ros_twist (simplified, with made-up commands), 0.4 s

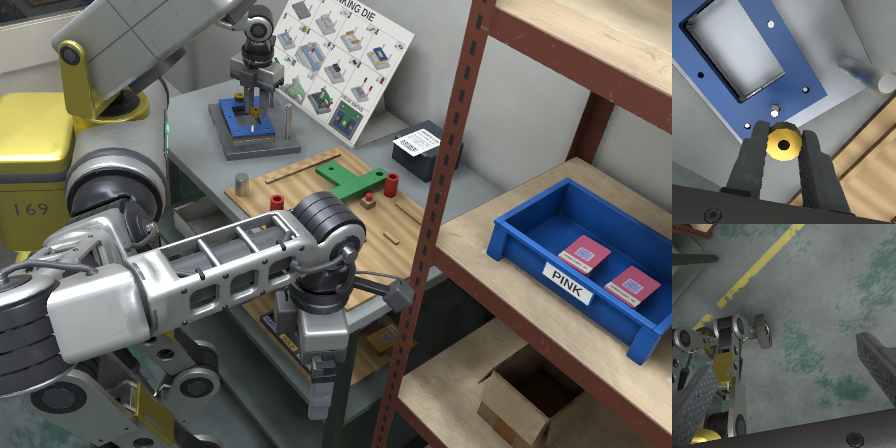R 275 -375 317, 0 0 -100, 0 -100 0, 110. L 289 515 109, 0 0 -100, 79 -61 0, 24. Base. Camera 153 -895 985, 19 74 -65, 98 -16 10

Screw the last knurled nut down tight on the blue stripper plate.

right_twist: {linear: {x: 0.000, y: 0.000, z: 0.000}, angular: {x: 0.00, y: 0.00, z: 0.00}}
right_gripper: {position: 0.110}
left_twist: {linear: {x: -0.009, y: 0.012, z: -0.035}, angular: {x: -0.01, y: -0.01, z: 0.04}}
left_gripper: {position: 0.000}
cmd_vel: {linear: {x: 0.000, y: 0.000}, angular: {z: 0.000}}
